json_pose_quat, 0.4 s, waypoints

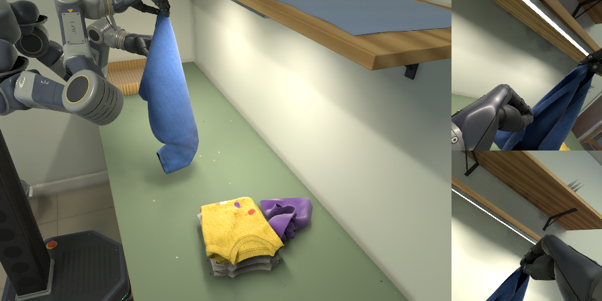R 489 -104 1326, 78 13 -61, 61 3 79, 0, tips 12 43 125, 20 51 126, 3 52 126, -13 47 122, -27 49 110. L 469 -39 1170, 24 -90 -37, -97 -22 -9, 0, tips 14 -41 125, 20 -48 125, 4 -49 126, -13 -47 122, -28 -49 109. Base. Camera 359 -1138 1563, 24 79 -56, 96 -28 1
{"right": {"position": [0.489, -0.104, 1.326], "rotation": [0.274, 0.605, 0.663, 0.347], "gripper": 0.000, "thumb": [0.012, 0.043, 0.125], "index": [0.020, 0.051, 0.126], "middle": [0.003, 0.052, 0.126], "ring": [-0.013, 0.047, 0.122], "little": [-0.027, 0.049, 0.110]}, "left": {"position": [0.469, -0.039, 1.170], "rotation": [0.318, 0.631, -0.537, 0.461], "gripper": 0.000, "thumb": [0.014, -0.041, 0.125], "index": [0.020, -0.048, 0.125], "middle": [0.004, -0.049, 0.126], "ring": [-0.013, -0.047, 0.122], "little": [-0.028, -0.049, 0.109]}, "base": [0.000, 0.000, 0.000]}

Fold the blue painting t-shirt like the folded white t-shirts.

{"right": {"position": [0.489, -0.104, 1.327], "thumb": [0.017, 0.062, 0.117], "index": [0.020, 0.039, 0.121], "middle": [0.004, 0.046, 0.123], "ring": [-0.013, 0.048, 0.122]}, "left": {"thumb": [0.016, -0.058, 0.118], "index": [0.020, -0.039, 0.121], "middle": [0.005, -0.044, 0.123], "ring": [-0.013, -0.048, 0.122]}}
